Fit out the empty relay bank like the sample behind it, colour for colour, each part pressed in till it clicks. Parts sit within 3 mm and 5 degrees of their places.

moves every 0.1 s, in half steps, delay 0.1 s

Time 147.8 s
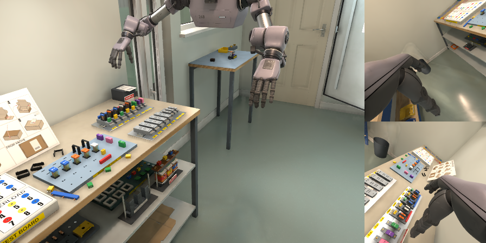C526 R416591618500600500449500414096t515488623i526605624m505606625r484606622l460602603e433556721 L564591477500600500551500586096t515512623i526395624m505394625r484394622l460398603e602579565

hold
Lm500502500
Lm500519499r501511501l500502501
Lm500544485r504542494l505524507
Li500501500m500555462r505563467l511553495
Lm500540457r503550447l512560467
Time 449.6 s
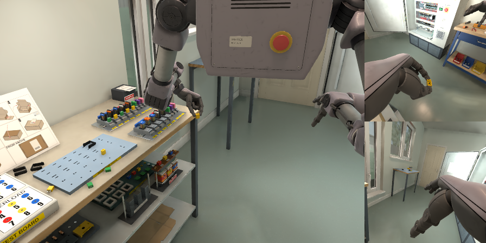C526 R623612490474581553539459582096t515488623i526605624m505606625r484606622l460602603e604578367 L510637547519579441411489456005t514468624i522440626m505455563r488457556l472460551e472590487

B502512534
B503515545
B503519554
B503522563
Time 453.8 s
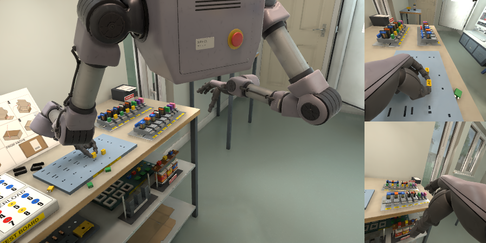C526 R520612529444581520470458586096t515488623i526605624m505606625r484606622l460602603e593578428 L399654491555580475471490405005t513467624i522440625m505455563r488457556l472460551e417591425

L498504501502496499500
L501506502
L502508499
L500510500
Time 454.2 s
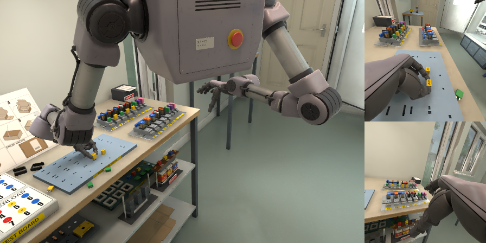C526 R520612529444581520470459586096t515488623i526605624m505606625r484606622l460602603e593578428 L399655491556579477473491404005t513467624i522440625m505455563r488457556l472460551e417591425

L500508500
L500504500
hold
hold
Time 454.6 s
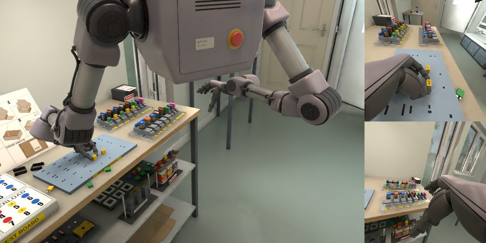C526 R520612529444581520470459586096t515488623i526605624m505606625r484606622l460602603e593578428 L399656491556579477473491404005t513467624i522440625m505455563r488457556l472460551e417591426

hold
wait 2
L501500502
hold
hold
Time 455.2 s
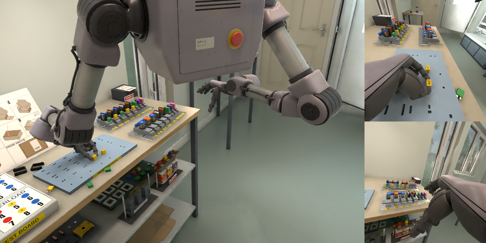C526 R520612529444581520470459586096t515488623i526605624m505606625r484606622l460602603e593578428 L399656491556579477473491404005t513467624i522440625m505455563r488457556l472460551e417591426

hold
Lt502497500i500504499
Lt500499500i500501500
Lt500501500i500499500
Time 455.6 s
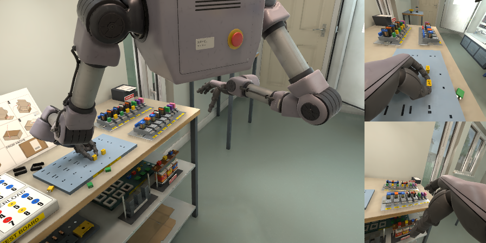C526 R520612529444581520470459586096t515488623i526605624m505606625r484606622l460602603e593578428 L399656491556579477473491404006t514468624i522440626m505455563r488457556l472460551e417591426

hold
Lt500501500i500499500
Li500499500
Lt500505500i500495500m500500501
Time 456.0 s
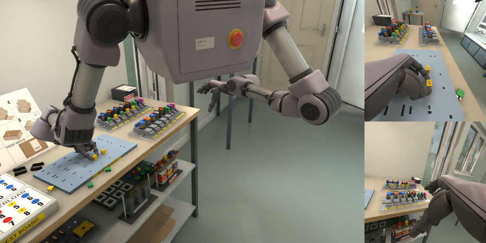C526 R520612529444581520470459586096t515488623i526605624m505606625r484606622l460602603e593578428 L399656491556579477473491404008t513470624i522438626m505455563r488457556l472460551e417591426

Lt501507500i501493500m500501505r500502505l500501504
Lm500502507r500501505
Lt501503500m500501507r500501505l500501504
Lt501501500m500500506r500501505l500501504
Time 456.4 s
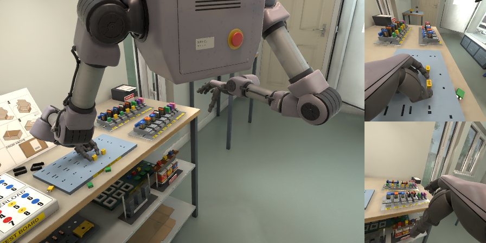C526 R520612529444581520470459586096t515488623i526605624m505606625r484606622l460602603e593578428 L399656491556579477473491404017t514476624i522431626m505457570r488459561l473461555e417591426

Lr500501505l500501504
Ll500501503
hold
L502498499505500509500m500500501
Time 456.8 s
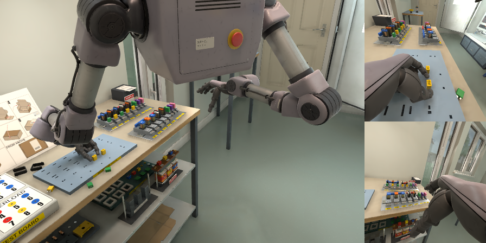C526 R520612529444581520470459586096t515488623i526605624m505606625r484606622l460602603e593578428 L399656491556579477473491404017t515476624i522431626m505457574r489460566l473462559e417591426

L504498499513500525500
L509498495522502542500
L513496494527502551500
L515496496529502554500
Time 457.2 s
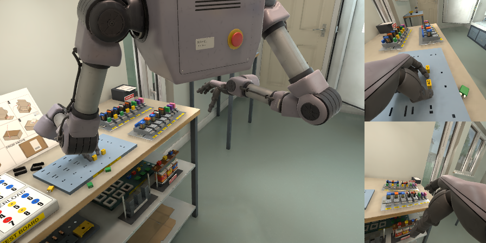C526 R520612529444581520470459586096t515488623i526605624m505606625r484606622l460602603e593578428 L399656491533594488474497403017t515476624i522431626m505457574r489460566l473462559e426596413

L513498497529502554500
L512498495531502555500
L512498495531502555500
L513502494531502555500
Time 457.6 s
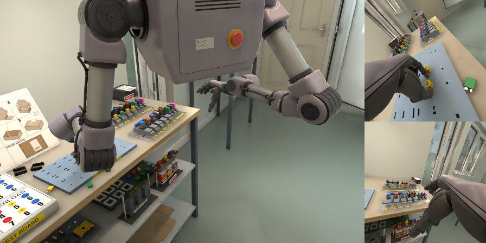C526 R520612529444581519470459586096t515488623i526605624m505606625r484606622l460602603e593578428 L400656491494599509472507404017t515476624i522431626m505457574r489460566l473462559e442599400

L512504495531502555500
L512504495527500551500
L510504497523500546500
L506502498518500534500
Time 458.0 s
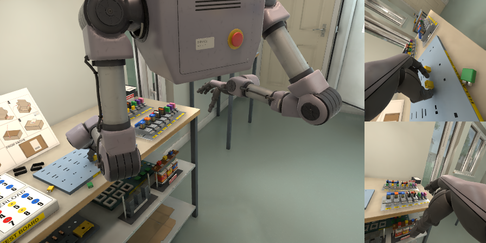C526 R520612529444581520470459586096t515488623i526605624m505606625r484606622l460602603e593578428 L401656491463589526468514406017t515476624i522431626m505457574r489460566l473462559e455599395

L502502499511500519500
L500500500504500507500
hold
hold
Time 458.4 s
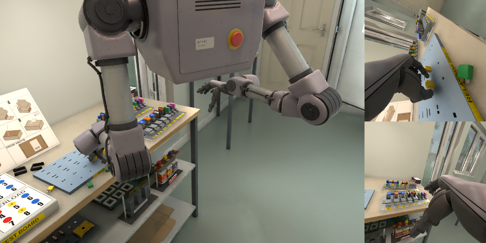C526 R520612529444581520470458586096t515488623i526605624m505606625r484606622l460602603e593578428 L401656491452582532466516407017t515476624i522431626m505457574r489460566l473462559e462598393

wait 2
Lm500502504
Lm500501505
Lm500501505
Lm500501505
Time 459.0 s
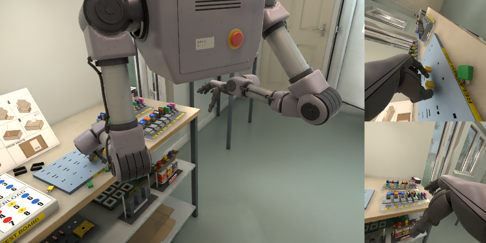C526 R520612529444581520470459586096t515488623i526605624m505606625r484606622l460602603e593578428 L402656491452582532466516407017t515476624i522431626m505458579r489460566l473462559e462598393

Lm500501505
Lm500501505
Lm500501505
Lm500501505
Lm500501505
Lm500501505
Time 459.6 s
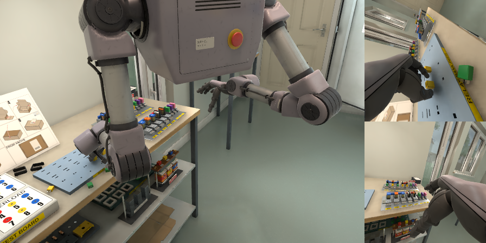C526 R520612529444581520470459586096t515488623i526605624m505606625r484606622l460602603e593578428 L402656491452582532466516407016t515476624i522431626m505461590r489460566l473462559e462598393

Lm500501505
Lm500500505
Lt501492500i499507499m500500505
Li499509499m500500505
Lt501494500i499509499m500500505
Lt501496500i499509499m500500505
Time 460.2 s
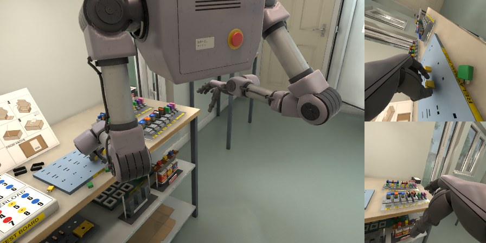C526 R520612529444581520470459586096t515488623i526605624m505606625r484606622l460602603e593578428 L401656491452582532466516407006t515471624i522438625m505461599r489460566l473462559e462598393

Lt501495500i499509498m500499505
Lt501493499i499509498m500499505
Lt502491498i499510497m500499505
Lt502489497i499511497m500499505
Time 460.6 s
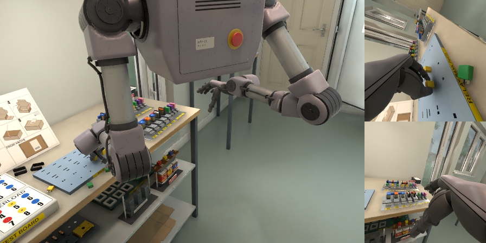C526 R520612529444581520470459586096t515488623i526605624m505606625r484606622l460602603e593578428 L402656491452582532466516407005t515471625i521443625m505460605r489460566l473462559e462598393

Lt503487496i499513496m500498505
Lt503485495m500498505
Lt503483494i499512495m500498504
hold
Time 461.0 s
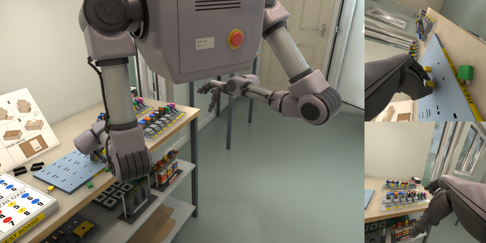C526 R520612529444581520470459586096t515488623i526605624m505606625r484606622l460602603e593578428 L402656491452582532466516407005t515470625i521443626m505458611r489460566l473462559e462598393

hold
L500486500
L501468502
L502440509500504500500
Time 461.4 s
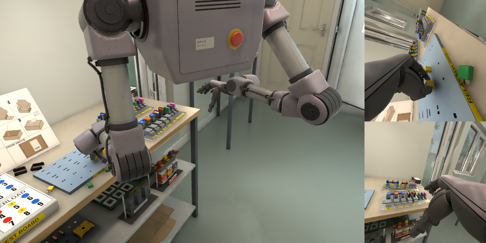C526 R520612529444581520470459586096t515488623i526605624m505606625r484606622l460602603e593578428 L402654491452582532466516407004t515469624i521442626m505457614r489460566l473462559e463598392

L508420519500508500500
L519414547500518500500
L531426571500528500500
L530460574500528500500
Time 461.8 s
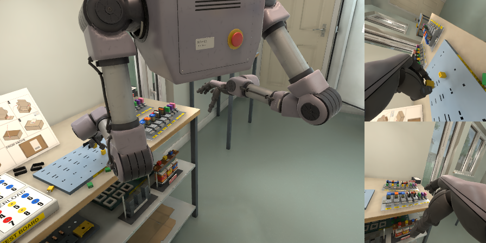C526 R520612529444581520470459586096t515488623i526605624m505606625r484606622l460602603e593578428 L405638497455582536457516411004t515469624i521442626m505457614r489460566l473462559e464599399

L523490556500522500500
L513506528502512499500
hold
hold
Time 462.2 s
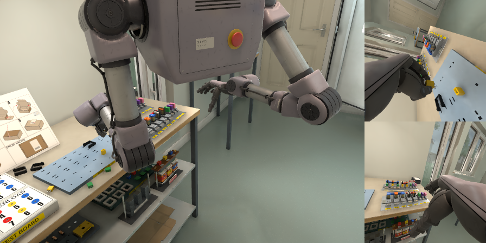C526 R520612529444581520470458586096t515488623i526605624m505606625r484606622l460602603e593578428 L409636507460582542446516417004t515469624i521442626m505457614r489460566l473462559e463600406

hold
hold
B501496501
B503488504
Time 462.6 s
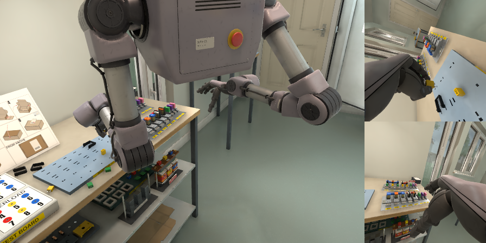C526 R520612529444581519470459586096t515488623i526605624m505606625r484606622l460602603e594578428 L409636507460582542446516417004t515469624i521442626m505457614r489460566l473462559e463600406

B506479506
B508471509
B510464512
B512456514
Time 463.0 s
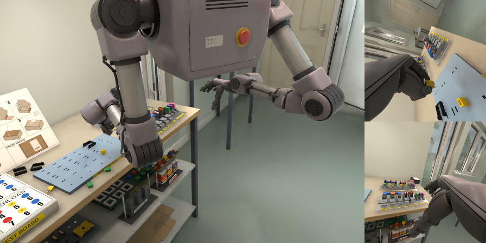C526 R526612538444581518468459585096t515488623i526605624m505606625r484606622l460602603e602578439 L415636513459582541448516416004t515469624i521442626m505457614r489460566l473462559e472600413

B514450516
B515444518
B517439519
B518435520
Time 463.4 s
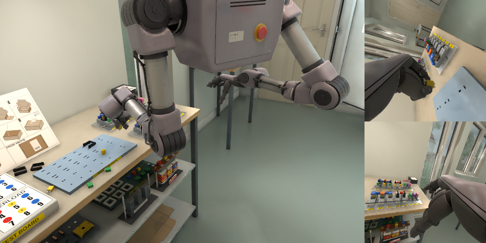C526 R537612556443581515463459583096t515488623i526605624m505606625r484606622l460602603e618578460 L428636525458582539453516413004t515469624i521442626m505457614r489460566l473462559e489600428

L500500503 B520432522
L500500503498500501500 B520430523
B520430523
B520429523
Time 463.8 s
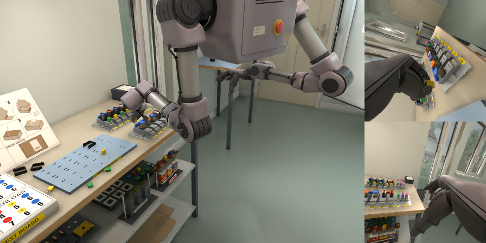C526 R550612579442581512458459581096t515488623i526605624m505606625r484606622l460602603e636578490 L442636542455582535458516410004t515469624i521442626m505457614r489460566l473462559e511600449

B520432521
B519434520
B517438520
B516441519
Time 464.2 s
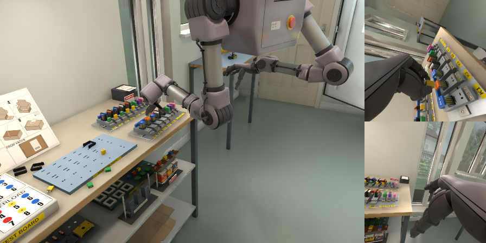C526 R560612603442581508453458578096t515488623i526605624m505606625r484606622l460602603e652578518 L456636559453582533464516408004t515469624i521442626m505457614r489460566l473462559e529600471

B515446518
B514453515
B511461513
B509468510
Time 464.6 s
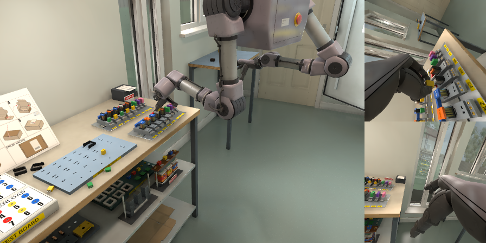C526 R567612620441581505450458576096t515488623i526605624m505606625r484606622l460602603e663578540 L465636572451582530468516407004t515469624i521442626m505457614r489460566l473462559e542600487

B506476508
B504484505
B502492502
hold
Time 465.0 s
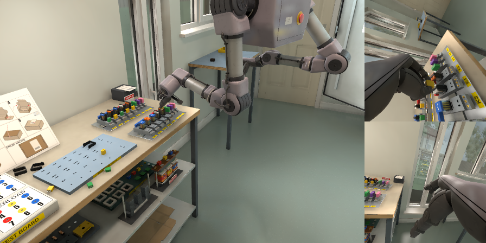C526 R570612627441581504448459575096t515488623i526605624m505606625r484606622l460602603e667578548 L468636576451582529470516406004t515469624i521442626m505457614r489460566l473462559e547600493

hold
hold
hold
hold
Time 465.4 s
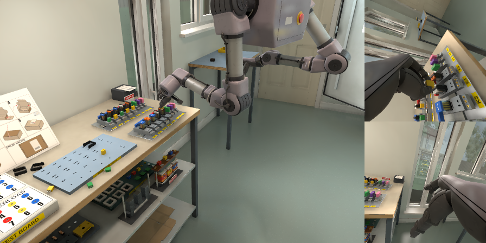C526 R570612626441581504448459575096t515488623i526605624m505606625r484606622l460602603e667578548 L468636576451582530470516406004t515469624i521442626m505457614r489460566l473462559e547600493

L503510495512504495500
L506524492521508490500
L504542489515506493500
L502550496507502496500
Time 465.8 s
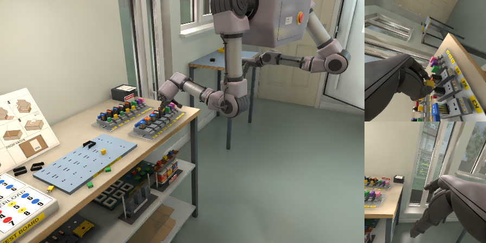C526 R570612626441581504448459575096t515488623i526605624m505606625r484606622l460602603e667578548 L469639575455581538467525409004t515469624i521442626m505457614r489460566l473462559e544600487

L501542502
L500524500
L499512498
L500506500
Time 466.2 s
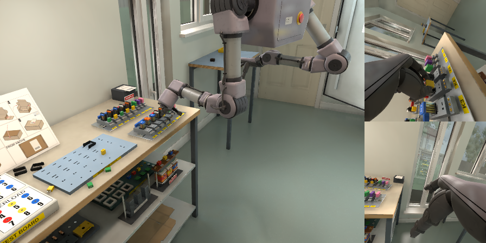C526 R570612627441581504448459575096t515488623i526605624m505606625r484606622l460602603e667578548 L469647575456580540467527409004t515469624i521442626m505457614r489460566l473462559e542600485

hold
hold
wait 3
L503504500497502503500
L503508500495502504500
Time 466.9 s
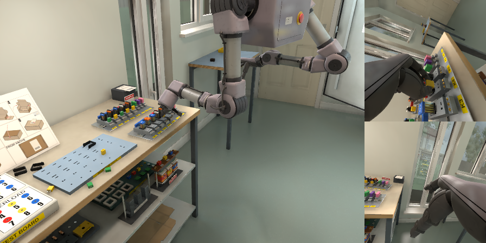C526 R570612627441581504449459575096t515488623i526605624m505606625r484606622l460602603e667578548 L469647575455580539467526409004t515469624i521442626m505457614r489460566l473462559e542600485

L504508502495502504500
L501506502
L500506500
L502508499
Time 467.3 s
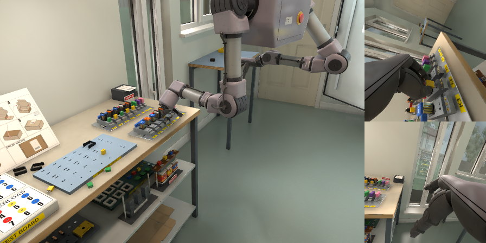C526 R570612627441581504449458575096t515488623i526605624m505606625r484606622l460602603e667578548 L469648576454580538465523409004t515469624i521442626m505457614r489460566l473462559e543600487

L502506499
hold
Lt500500501m500500501
hold
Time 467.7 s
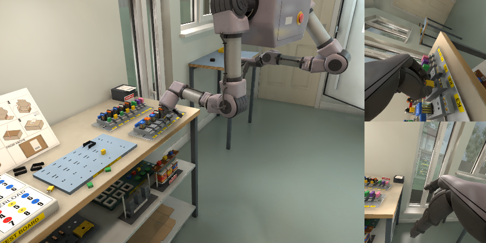C526 R570612627441581504449458575096t515488623i526605624m505606625r484606622l460602603e667578548 L469649576454580538465524409005t515470624i521442626m505458613r489460566l473462559e543600486

Lt501497501m500499502
L500504500497500500500m500499500
Lt502490499
L502508499498500501500t502487498m500500499
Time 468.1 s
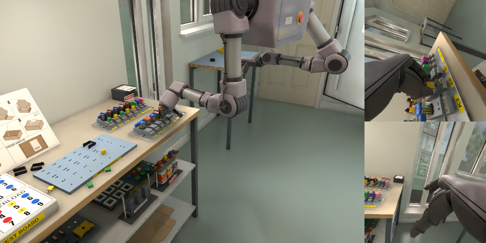C526 R570612627441581504448458575096t515488623i526605624m505606625r484606622l460602603e667578548 L470649576454581538465523409008t515474626i521446624m505457614r489460566l473462559e543600487

L500512497
L502518496
L503522495
L505524496t502493497m500499503
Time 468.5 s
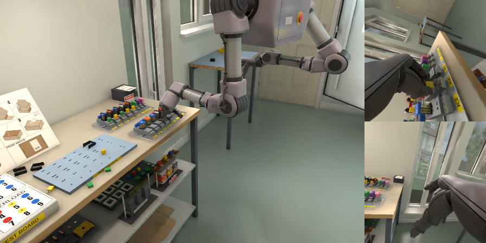C526 R570612627441581504449458575096t515488623i526605624m505606625r484606622l460602603e667578548 L469650576453580538465523409006t514472626i521445625m505458612r489460566l473462559e543600487

L506528495t502492495m500498504
Lt502491494m500497505
L506524492t503487494
Lt503483495m500495506
